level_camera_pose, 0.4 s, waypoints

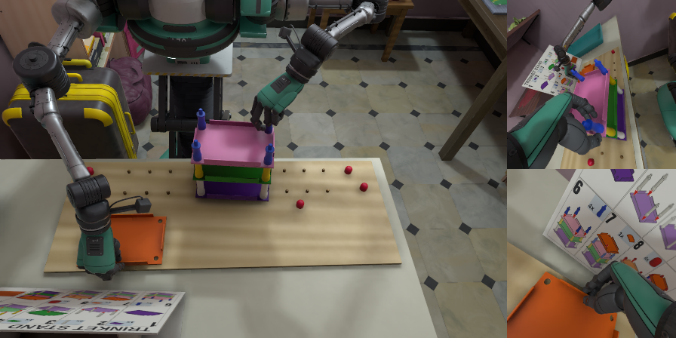R -273 830 347, -1 97 24, 1 24 -97, 1, tips 15 37 125, 25 53 126, 6 54 126, -10 40 66, -21 39 59. L 72 660 651, 2 100 -2, 86 -1 51, 29, tips 15 -25 124, 24 -69 126, 6 -69 125, -10 -40 66, -22 -40 59. Camera 862, 4 80 60, 100 -5 0
R432707337499597524501524403001t500500500i500500500m500500500r500500500l500500500 L518665413502600498586499551029t500500500i500500500m500500500r500500500l500500500

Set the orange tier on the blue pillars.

R432706337499597523501523403000t503527487i496486494m499490493r500500496l501501496 L518665413501600499585500552029t500499500m500499500
